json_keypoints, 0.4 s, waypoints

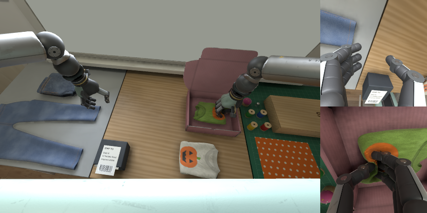R 509 -326 46, 2 5 -100, 16 99 5, 1, tips 0 -6 142, 23 5 144, 0 13 147, -23 5 144. L 517 288 132, 2 -13 -99, 14 -98 13, 50, tips 0 35 145, 23 -33 147, 0 -33 147, -23 -33 147. Base. Head 0 57. Camera 125 0 703, 54 0 -84, 0 -100 0
{"right": {"points": [507.0, -331.8, 165.9, 507.2, -336.7, 45.5, 510.6, -315.8, 46.6], "thumb": [0.0, -5.8, 142.2], "index": [23.0, 4.9, 144.3], "middle": [0.0, 13.1, 147.5], "ring": [-23.0, 4.8, 144.5]}, "left": {"points": [514.5, 303.5, 251.2, 521.4, 253.4, 137.0, 511.7, 321.8, 127.6], "thumb": [0.0, 34.7, 145.2], "index": [23.0, -32.8, 146.7], "middle": [0.0, -32.7, 146.7], "ring": [-23.0, -32.7, 146.5]}, "base": [0.0, 0.0, 0.000], "head": [-0.001, 0.999]}

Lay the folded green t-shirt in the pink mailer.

{"right": {"points": [507.1, -331.7, 165.8, 506.4, -341.5, 45.2, 511.4, -311.0, 46.7], "thumb": [0.0, -16.8, 145.1], "index": [23.0, 13.9, 147.3], "middle": [0.0, 14.1, 146.6], "ring": [-23.0, 13.8, 147.5]}, "left": {"points": [514.4, 303.7, 251.3, 521.4, 253.3, 137.1, 511.6, 322.0, 127.6], "thumb": [0.0, 34.9, 145.2], "index": [23.0, -32.7, 146.7], "middle": [0.0, -32.7, 146.6], "ring": [-23.0, -32.6, 146.5]}, "base": [0.1, 0.1, 0.001]}
